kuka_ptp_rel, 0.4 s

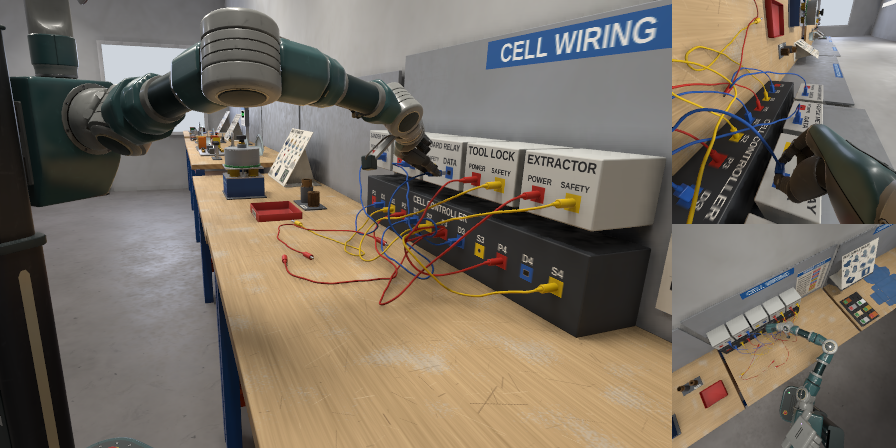R joints 51 114 -63 96 -40 22 74, 451 -617 210, 57 -55 -61, 70 71 2, 3, tips 13 35 124, 17 60 126, 7 45 62, -10 43 55, -22 42 51. Torso joints 613. Base. Camera -490 -848 339, 87 42 -25, 44 -90 1

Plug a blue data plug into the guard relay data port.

PTP_REL {A1 4.49, A2 -0.37, A3 -4.62, A4 0.77, A5 4.11, A6 -4.35, A7 -0.95}
GRIP(0.0)
SET_thumb({thumb_x 1.1, thumb_y 0.7, thumb_z 0.0})
SET_middle({middle_x 0.0, middle_y 0.0, middle_z 1.1})
